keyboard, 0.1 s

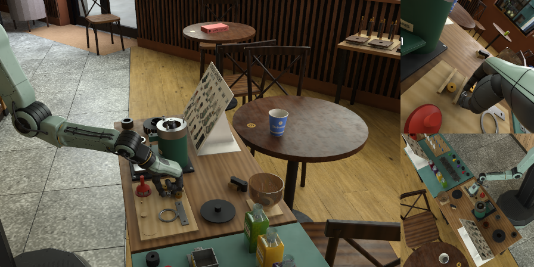R -120 852 1108, 0 100 0, 96 0 29, 9, tips 19 36 149, 21 76 150, 8 52 90, -13 49 79. Base. Camera 1680, 0 49 87, 100 1 0

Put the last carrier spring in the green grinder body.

> x3 thumb 0 3 0 index 0 -3 0
